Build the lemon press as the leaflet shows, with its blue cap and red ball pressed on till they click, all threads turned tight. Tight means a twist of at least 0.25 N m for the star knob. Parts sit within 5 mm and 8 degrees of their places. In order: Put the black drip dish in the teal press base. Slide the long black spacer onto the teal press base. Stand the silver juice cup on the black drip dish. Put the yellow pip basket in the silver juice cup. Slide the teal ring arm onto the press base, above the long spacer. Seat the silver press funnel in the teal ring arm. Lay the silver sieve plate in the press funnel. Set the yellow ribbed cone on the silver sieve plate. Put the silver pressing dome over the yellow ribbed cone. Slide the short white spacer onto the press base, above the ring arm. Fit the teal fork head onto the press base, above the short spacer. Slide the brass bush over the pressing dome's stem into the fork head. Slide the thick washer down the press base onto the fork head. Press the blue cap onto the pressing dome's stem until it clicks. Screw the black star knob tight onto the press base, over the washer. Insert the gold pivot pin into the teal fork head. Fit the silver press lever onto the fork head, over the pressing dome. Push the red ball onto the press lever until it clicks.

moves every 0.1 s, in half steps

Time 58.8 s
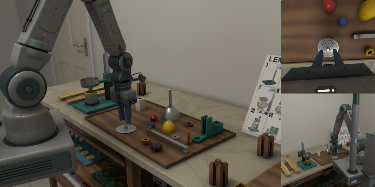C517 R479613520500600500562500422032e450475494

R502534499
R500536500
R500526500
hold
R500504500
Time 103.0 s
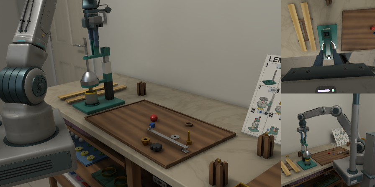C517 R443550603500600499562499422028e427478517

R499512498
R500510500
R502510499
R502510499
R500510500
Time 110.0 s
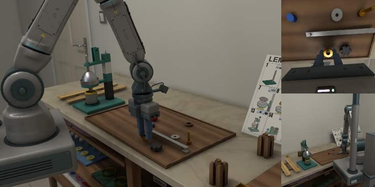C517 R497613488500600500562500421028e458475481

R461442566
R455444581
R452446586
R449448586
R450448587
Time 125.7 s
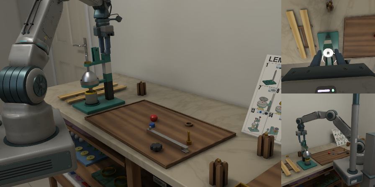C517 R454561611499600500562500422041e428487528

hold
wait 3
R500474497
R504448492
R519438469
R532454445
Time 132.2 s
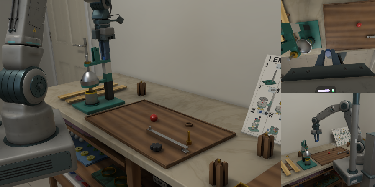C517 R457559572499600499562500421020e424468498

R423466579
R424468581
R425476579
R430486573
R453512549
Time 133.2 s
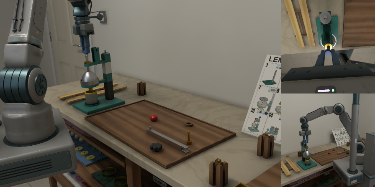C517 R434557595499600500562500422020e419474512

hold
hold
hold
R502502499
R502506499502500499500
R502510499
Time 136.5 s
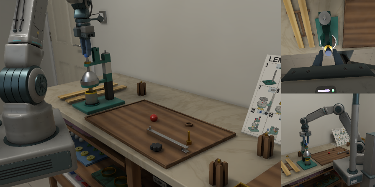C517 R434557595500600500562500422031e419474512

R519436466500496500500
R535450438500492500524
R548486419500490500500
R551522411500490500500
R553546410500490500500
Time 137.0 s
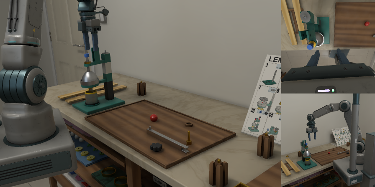C517 R445553578500600501567501426055e420468499

R553548410500490500500
R553548410497490500500
R553550410497490500500
R553550413500490500500
R553548410500490500500
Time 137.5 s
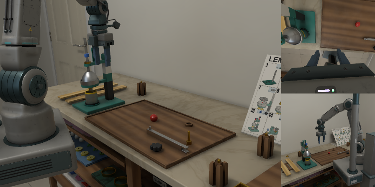C517 R458566555499600501574501433055e421464488

R553548410500490500500
R551550411499490498500
R551550411499490498500
R553548410500488500500
R553548410500488500500
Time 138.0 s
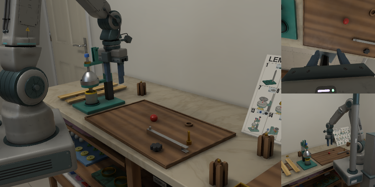C517 R472578532499600501580501440055e424464483

R553548410500490500500
R551550411499490498500
R553550413499490498500
R553548413499490498500
R553548410500490500500
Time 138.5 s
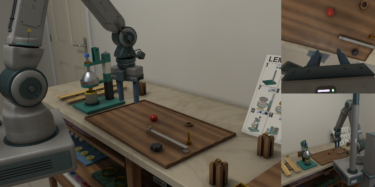C517 R486591510500600501585501448055e433466483

R553548410500490500500
R553550410499490498500e559520503
R551550411499488498500
R551548411499488498500
R553548410500490500500
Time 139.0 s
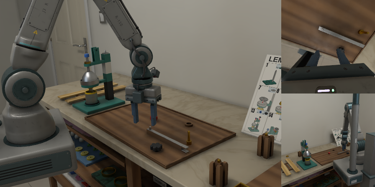C517 R498603489500600501589500455055e449471482

R550548415500490500500
R537546438500492500500
R522540464
R509524485499498498500
hold
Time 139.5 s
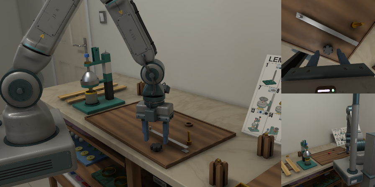C517 R507613475500600500592501461055e463478477

hold
hold
R501518502
R501532502
R500534500
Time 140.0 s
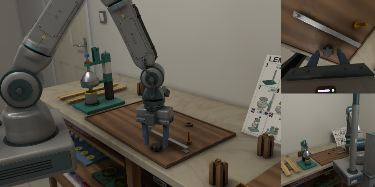C517 R507617475500600500592500460055e466480477

R500524500
R498512501
hold
R500500500
R500500500500500500475
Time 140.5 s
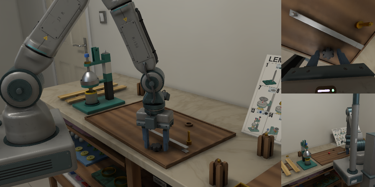C517 R506620475500600500592500461055e468482477

hold
hold
R499500498500500500492
hold
hold
hold
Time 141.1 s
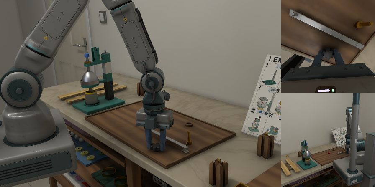C517 R506620475500600500592500461035e469482477

R498474507500496500500
R492448519500490500500
R479436553500474500500
R466438585500458500500
R460442605498448501500
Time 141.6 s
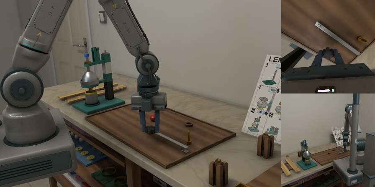C517 R503608485500600500597500477035e457474480

R458442610500444500500
R458444610500444500500
R460444608500444500500
R459444611500444500500
R459444611501444502500
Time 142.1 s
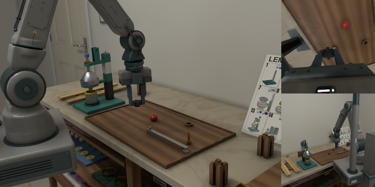C517 R490592516500600500595500531035e442468484

R458442610501446502500
R460442608501446502500e470494517
R458444610500444500500
R459444611500444500500
R461444610500446500500
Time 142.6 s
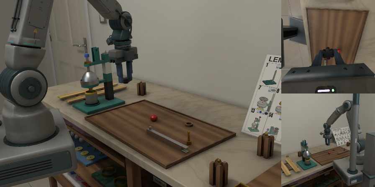C517 R479577544500600500568500573035e435467488

R460444608501446502500
R458444610501444502500
R458444610500444500500
R460444608502444499500
R458444610501446502500
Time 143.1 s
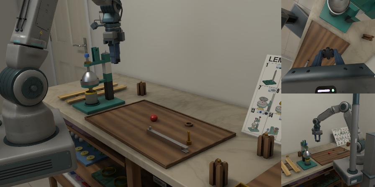C517 R468563573500600500525500597035e436470497

R458444610501446502500
R459444611500446500500
R461444610502444499500
R460448608502444499500
R462468601501448502500
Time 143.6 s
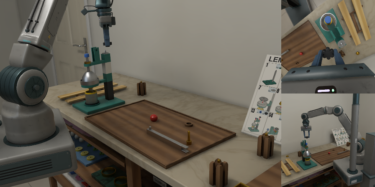C517 R458550598500600500480500598035e440479513

R467492589500456500500
R480520558500472500500
R489536525
R500528503503498500500
R502512499
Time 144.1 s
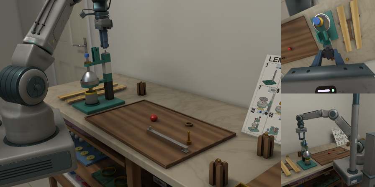C517 R453554611500600500459500591035e441487524

hold
hold
hold
R502502499
R500504500
R500508500
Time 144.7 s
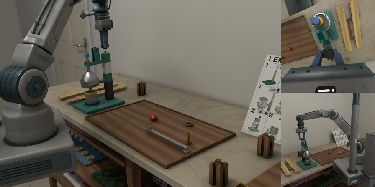C517 R453554611500600500459500591035e441487524

R500510500
R502512499
R502512499
R499512498
R500512500
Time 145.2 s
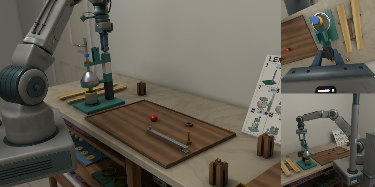C517 R453558611499600500459500591035e441488524

hold
hold
R500502500500526500500
R500502500500558500500
R500502500500588500500e475496508
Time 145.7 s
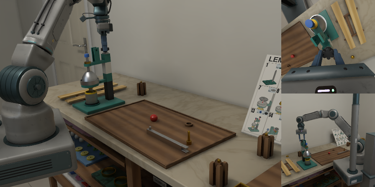C517 R453558611499600500477500597035e440487524

R502502499500606500500
R502502499500616500500
R502502499498618501500
R502502499498618501500
R500502497498618501500
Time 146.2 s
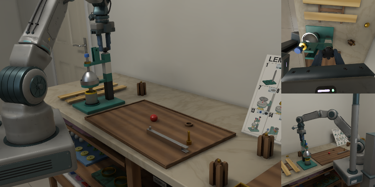C517 R453558611500600500568500573035e434486526

R500502497498618501500
R500502497498618501500
R500502497498618501500
R499502496498618501500
R499502496498618501500
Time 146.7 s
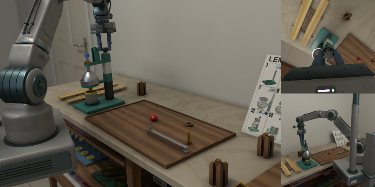C517 R454558611500600500595500468035e429486527

R497502497500618503500
R497504497501618502500
R497504497501618502500e472502510
R497504497501618502500
R497504497501618502500
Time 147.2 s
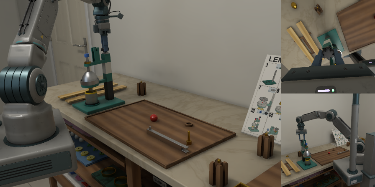C517 R454558611500600500520500402035e423487529

R497504497501618502500
R496504498501618502500
R497504500501618502500
R497504500500618500500
R497504500500618500500
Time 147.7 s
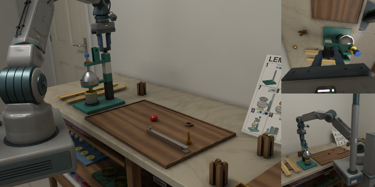C517 R454558611500600500425500434035e417488532

R497504500501614502500
R497504500500598500500
R498504501500578500500
R498504501500546500500
hold
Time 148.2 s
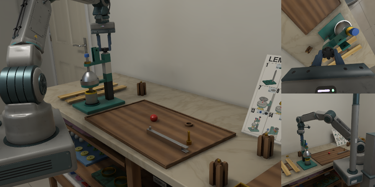C517 R454558611500600500400499494035e414490533

hold
hold
R500500500
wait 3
R500500500500500500510
R500500500500500500508
hold
